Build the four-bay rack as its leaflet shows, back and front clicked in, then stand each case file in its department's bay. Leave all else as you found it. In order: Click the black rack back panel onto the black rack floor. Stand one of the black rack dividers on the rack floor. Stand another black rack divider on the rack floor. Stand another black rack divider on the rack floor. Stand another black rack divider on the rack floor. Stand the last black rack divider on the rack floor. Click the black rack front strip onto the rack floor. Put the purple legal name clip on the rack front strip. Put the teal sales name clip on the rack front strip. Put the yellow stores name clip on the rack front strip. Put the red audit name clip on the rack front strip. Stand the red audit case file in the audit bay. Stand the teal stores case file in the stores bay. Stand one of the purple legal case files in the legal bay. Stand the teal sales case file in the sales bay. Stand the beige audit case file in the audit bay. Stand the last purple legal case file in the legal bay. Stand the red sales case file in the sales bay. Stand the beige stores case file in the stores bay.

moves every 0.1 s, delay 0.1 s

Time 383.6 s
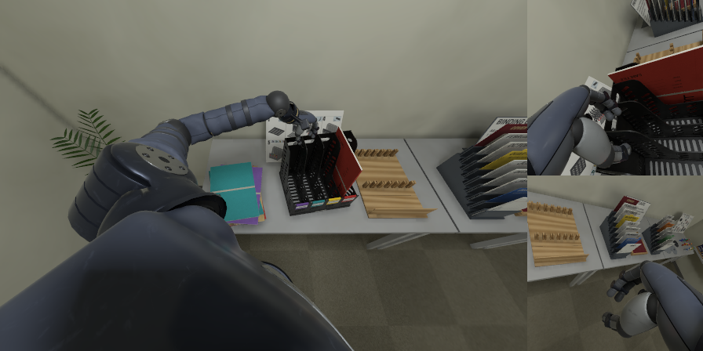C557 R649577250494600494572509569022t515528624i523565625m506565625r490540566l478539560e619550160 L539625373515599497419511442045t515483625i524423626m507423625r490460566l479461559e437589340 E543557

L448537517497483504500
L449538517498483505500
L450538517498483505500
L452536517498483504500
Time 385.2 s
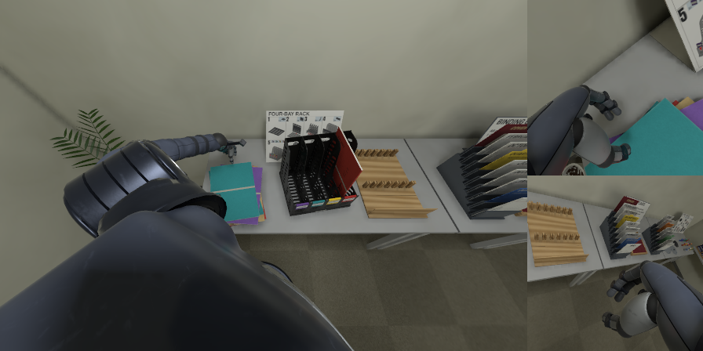C557 R649577250494600494572509569022t515528624i523565625m506565625r490540566l478539560e619550160 L459690400505599486499486401045t515483625i524423626m507423625r490460566l479461559e418593325 E543557

L499521500501499501500
L500509500
hold
L500499500500500500500
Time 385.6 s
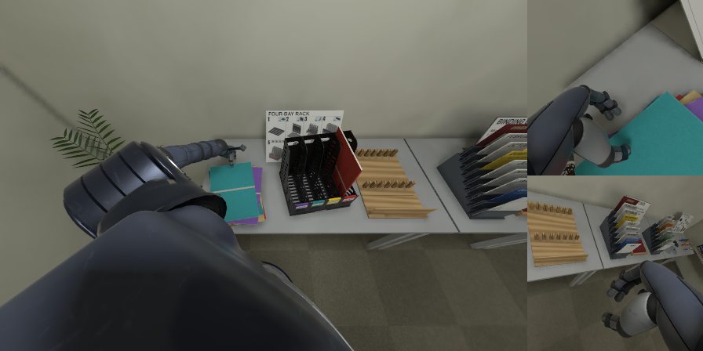C557 R649577250494600494572509569022t515528624i523565625m506565625r490540566l478539560e619550160 L457697400504599487501487401045t515483625i524423626m507423625r490460566l479461559e423599325 E543557

hold
hold
L500508500
L500515500
L501514497
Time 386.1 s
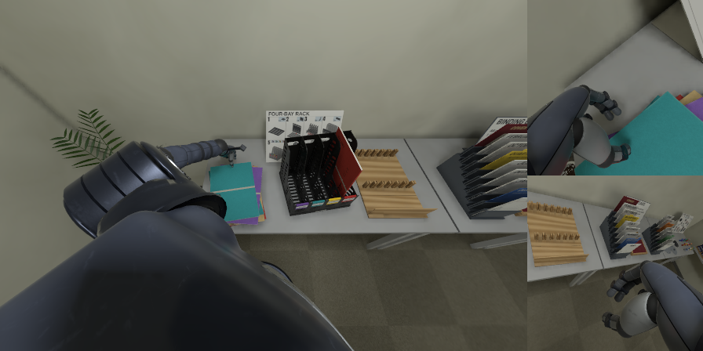C557 R649577250494600494572509569022t515528624i523565625m506565625r490540566l478539560e619550160 L458698400504599487501487401045t515483625i524423626m507423625r490460566l479461559e424600325 E543557

L501510493
L501506490
L501502486
L500500478
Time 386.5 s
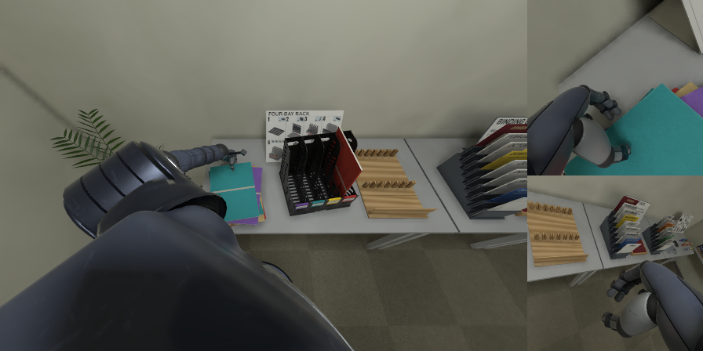C557 R649577250494600494572509569022t515528624i523565625m506565625r490540566l478539560e619550160 L458703397504599487500487401045t515483625i524423626m507423625r490460566l479461559e426603323 E543557

L500500470
L501500466i500502500
L501500465i500503500e480495485
L501498468e482494487
